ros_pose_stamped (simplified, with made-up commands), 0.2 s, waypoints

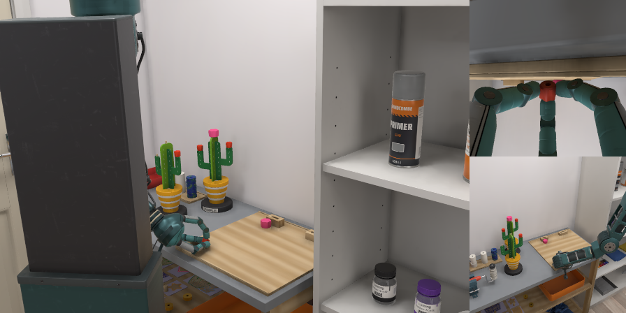R 437 -93 33, 49 -74 -47, 85 28 44, 12, tips 0 -17 152, 15 9 152, -7 4 148. Base. Camera -955 -390 724, 94 14 -30, 13 -99 -3
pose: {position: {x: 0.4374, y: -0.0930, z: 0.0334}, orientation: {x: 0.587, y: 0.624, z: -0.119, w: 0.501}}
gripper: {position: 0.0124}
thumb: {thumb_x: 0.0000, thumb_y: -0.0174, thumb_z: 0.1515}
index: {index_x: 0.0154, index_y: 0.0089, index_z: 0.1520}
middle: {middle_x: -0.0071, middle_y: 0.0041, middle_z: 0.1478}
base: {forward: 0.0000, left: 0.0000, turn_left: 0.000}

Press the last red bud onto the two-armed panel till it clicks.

pose: {position: {x: 0.4372, y: -0.0929, z: 0.0298}, orientation: {x: 0.588, y: 0.625, z: -0.118, w: 0.500}}
gripper: {position: 0.0000}
thumb: {thumb_x: 0.0000, thumb_y: -0.0120, thumb_z: 0.1489}
index: {index_x: 0.0084, index_y: 0.0019, index_z: 0.1480}
middle: {middle_x: -0.0067, middle_y: 0.0039, middle_z: 0.1476}
base: {forward: -0.0003, left: 0.0000, turn_left: 0.000}
